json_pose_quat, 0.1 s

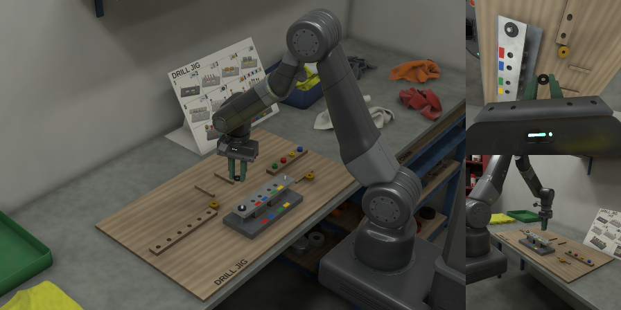R 526 42 122, 0 0 -100, 94 35 0, 22. Base. Camera -458 1136 1163, 56 -62 -55, -74 -68 0
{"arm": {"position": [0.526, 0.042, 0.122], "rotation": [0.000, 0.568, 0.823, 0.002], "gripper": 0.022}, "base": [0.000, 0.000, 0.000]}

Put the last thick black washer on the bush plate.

{"arm": {"position": [0.498, -0.003, 0.131], "rotation": [0.001, 0.568, 0.823, -0.001], "gripper": 0.000}}
